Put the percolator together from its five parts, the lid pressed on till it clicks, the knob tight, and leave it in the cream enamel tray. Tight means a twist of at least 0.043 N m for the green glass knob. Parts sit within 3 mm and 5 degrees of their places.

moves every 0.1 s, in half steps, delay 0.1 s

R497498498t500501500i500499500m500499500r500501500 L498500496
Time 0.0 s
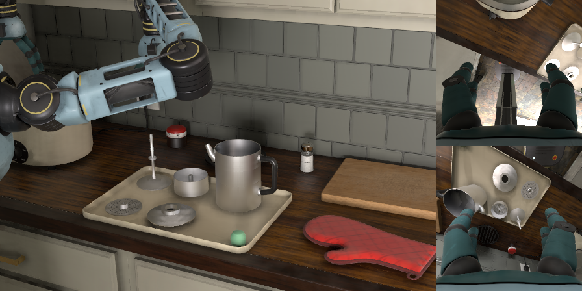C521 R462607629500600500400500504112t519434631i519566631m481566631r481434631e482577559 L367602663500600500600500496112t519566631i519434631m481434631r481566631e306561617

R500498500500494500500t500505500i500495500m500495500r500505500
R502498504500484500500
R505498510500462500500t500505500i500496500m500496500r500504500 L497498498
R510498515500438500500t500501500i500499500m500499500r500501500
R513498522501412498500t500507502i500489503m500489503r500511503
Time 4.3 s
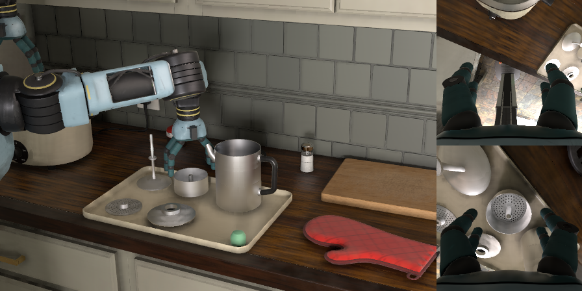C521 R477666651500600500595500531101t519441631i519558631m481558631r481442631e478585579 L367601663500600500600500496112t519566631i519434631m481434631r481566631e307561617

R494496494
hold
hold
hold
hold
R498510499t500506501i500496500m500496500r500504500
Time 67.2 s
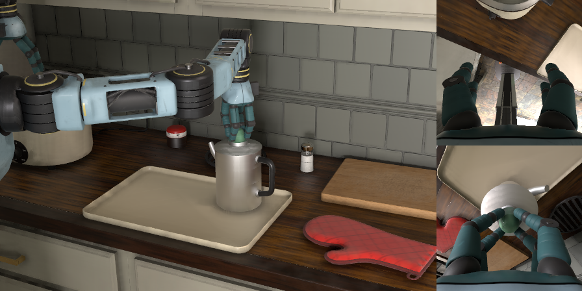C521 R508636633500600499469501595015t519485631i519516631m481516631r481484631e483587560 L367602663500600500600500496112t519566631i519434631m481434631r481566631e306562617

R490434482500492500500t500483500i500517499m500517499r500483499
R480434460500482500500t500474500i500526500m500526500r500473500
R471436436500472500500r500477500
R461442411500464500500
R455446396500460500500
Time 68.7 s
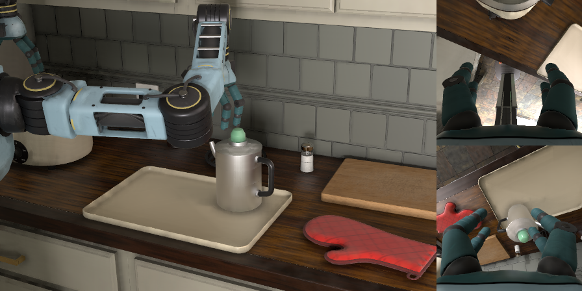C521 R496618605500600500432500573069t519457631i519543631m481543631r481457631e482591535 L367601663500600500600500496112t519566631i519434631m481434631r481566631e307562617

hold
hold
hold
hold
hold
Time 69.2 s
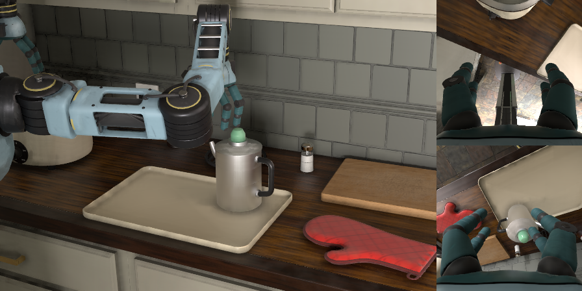C521 R496618605500600500432500573069t519457631i519543631m481543631r481457631e482591535 L367601663500600500600500496112t519566631i519434631m481434631r481566631e307562617

hold
hold
hold
hold
hold
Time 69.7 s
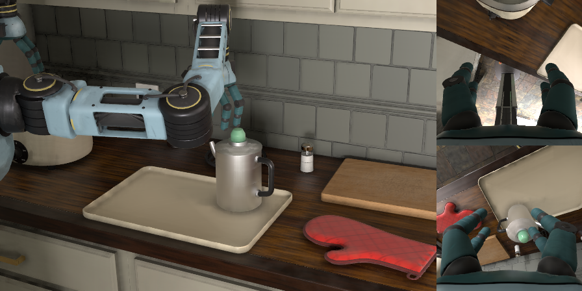C521 R496618605500600500432500573069t519457631i519543631m481543631r481457631e482591535 L367601663500600500600500496112t519566631i519434631m481434631r481566631e307562617

done
